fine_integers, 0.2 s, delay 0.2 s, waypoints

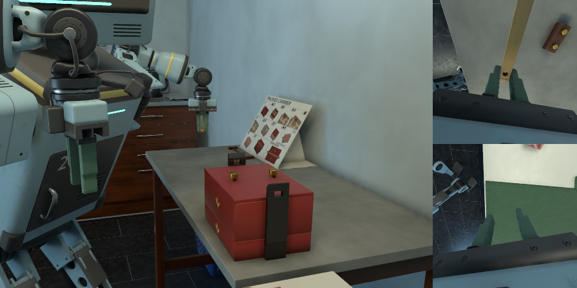R 411 -336 291, 1 0 -100, 88 -48 1, 41. L 95 672 174, 0 0 -100, 88 48 0, 17. Base. Camera 836 -780 479, -41 88 -22, 91 43 1
41132,-33629,29120,26981,16015,170,4055,9482,67216,17372,-16031,-26989,14,1734,0,0,0

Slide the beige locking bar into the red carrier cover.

41033,-33611,29206,26947,16063,86,4055,9504,66178,17348,-19473,-24625,28,2,-4,-73,3
